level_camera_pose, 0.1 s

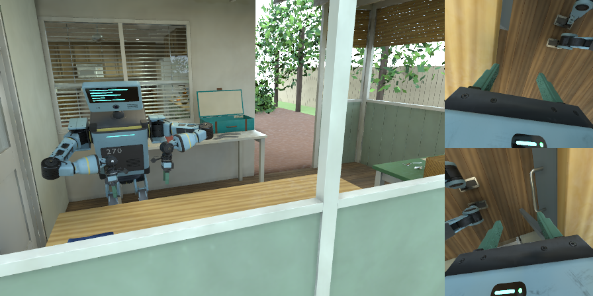R -666 734 1646, 12 97 -21, 31 -23 -92, 73. L -367 674 1716, -7 99 -14, -32 11 94, 80. Base. Camera 1547, 0 26 96, 100 2 0
R334684662512597479531477408073 L408669679493599486468511594080 B500500500

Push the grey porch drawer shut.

R332682663510599487531484406080
